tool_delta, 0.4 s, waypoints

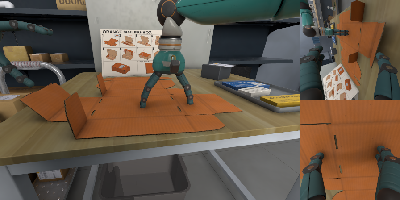R 51 160 390, -1 100 1, -99 -1 -11, 126, tips 0 -76 145, 12 74 147, -12 74 147. L -296 30 369, 86 50 11, -50 86 -5, 126, tips 0 75 145, 12 -74 147, -12 -74 147. Base. Head -6 22. Camera 176, 0 37 93, 100 0 0

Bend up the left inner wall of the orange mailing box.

R502500514501501499491t500511504i500494503m500498500 L499547537500500500500t500501500 B500500500
